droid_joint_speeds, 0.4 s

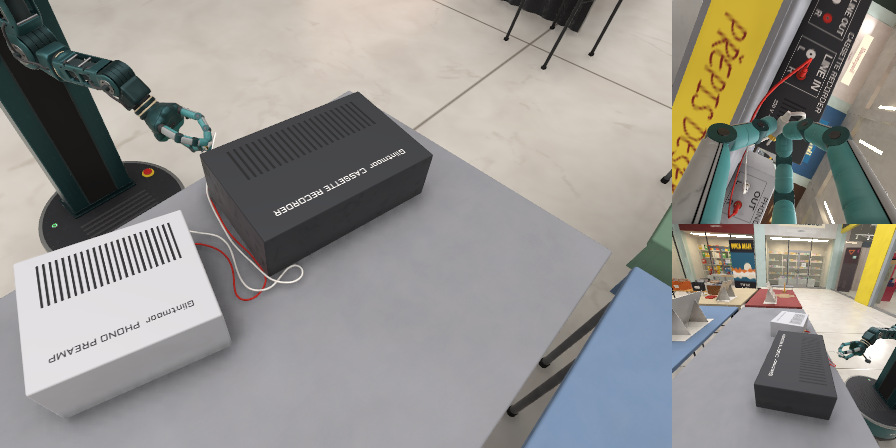R joints -16 -6 104 4 -54 2, 544 141 850, 95 28 -12, 14 -6 99, 5, tips 0 -17 152, 6 4 148, -6 4 149. Torso joints 655. Base. Camera 1281 -255 1563, -38 48 -79, 73 68 6

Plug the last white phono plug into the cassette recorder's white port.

[0.09, 0.06, 0.15, -0.18, -0.44, -0.62, 0.80, 0.000, 0.000, 0.000, 0.000, 0.000, 0.000, 0.000, 0.000, 0.000, 0.000, 0.000, 0.000, 0.000]
